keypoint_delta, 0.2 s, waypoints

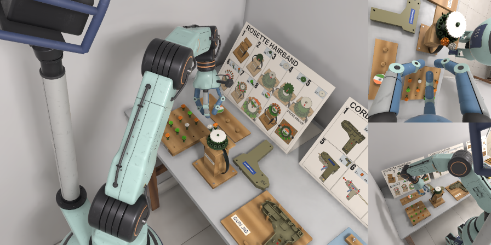R 79 966 862, 7 89 -46, -94 -9 -32, 22, tips 0 -19 146, 17 9 146, -17 9 146. Base. Camera 1959, 0 76 65, 100 0 0

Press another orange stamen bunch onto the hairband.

R488519519499515541492516535t500498500i501501500m498502500
